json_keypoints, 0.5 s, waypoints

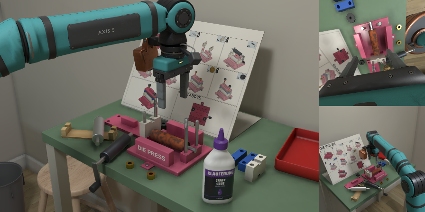R 621 -377 164, 0 0 -100, -97 26 0, 82. Camera -274 -767 578, 82 40 -41, 43 -90 -1
{"arm": {"points": [621.6, -377.1, 284.5, 670.9, -390.8, 164.4, 572.0, -364.1, 164.5]}}

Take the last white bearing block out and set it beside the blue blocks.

{"arm": {"points": [627.3, -304.4, 203.4, 677.2, -317.6, 83.6, 578.2, -291.0, 83.3]}}
